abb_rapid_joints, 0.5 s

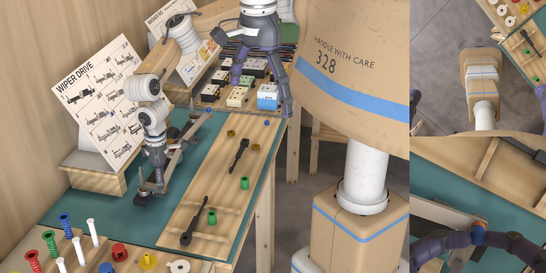R joints 64 45 -88 76 -69 -16 56, 386 -385 87, 0 -4 -100, 46 89 -3, 11, tips 0 -14 128, 0 14 130. L joints 152 -13 -125 77 -50 69 -84, 347 21 526, 0 0 -100, 0 -100 0, 126, tips 0 75 146, 0 -74 147. Torso joints 720. Base. Camera 802 607 915, -42 -73 -54, -84 54 -7
T_ROB_R: MoveAbsJ [63.7,45.2,-88.2,76.0,-69.3,-15.6,55.5], vmax, fine, tool0;
T_ROB_R: g_MoveTo 11.4;
T_ROB_R: Set_thumb [0.0,-14.5,127.9];
T_ROB_R: Set_index [0.0,13.5,129.9];
T_ROB_L: MoveAbsJ [151.9,-12.7,-125.3,77.3,-50.0,69.1,-84.0], vmax, fine, tool0;
T_ROB_L: g_MoveTo 126.1;
T_ROB_L: Set_thumb [0.0,74.6,146.0];
T_ROB_L: Set_index [0.0,-74.0,146.6];
Set_torso [720.4];
Set_base [0.0,0.0,0.0];

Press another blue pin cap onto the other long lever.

T_ROB_R: MoveAbsJ [64.3,45.9,-87.7,77.8,-70.8,-15.8,56.7], vmax, fine, tool0;
T_ROB_R: g_MoveTo 0.4;
T_ROB_R: Set_thumb [0.0,0.5,118.2];
T_ROB_R: Set_index [0.0,-12.3,112.2];
T_ROB_L: MoveAbsJ [152.2,-12.1,-124.8,78.1,-50.2,68.7,-83.8], vmax, fine, tool0;
Set_base [0.1,0.0,0.0];
